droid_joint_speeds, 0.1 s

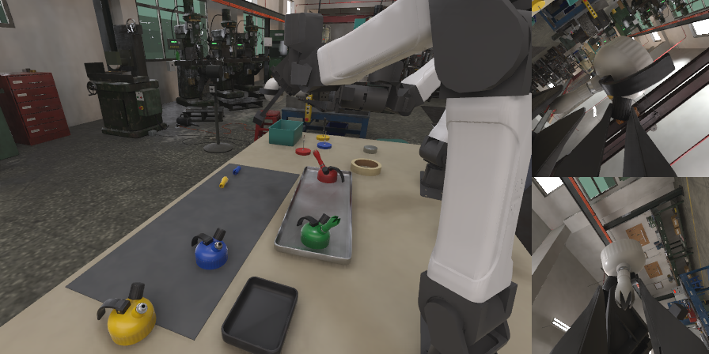R joints 39 -15 145 -46 109 -78, 429 -123 262, 93 35 10, 1 26 -97, 36. L joints 36 10 102 -21 59 -46, 468 -77 293, 38 -93 -2, 65 25 72, 18. Camera 178 583 363, 41 -81 -43, -89 -46 1

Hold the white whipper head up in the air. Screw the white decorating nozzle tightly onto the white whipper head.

[0.00, 0.13, 0.14, -0.20, 0.00, -1.36, 0.52, 0.00, 0.00, 0.00, 0.00, 0.00, 0.00, 0.90]
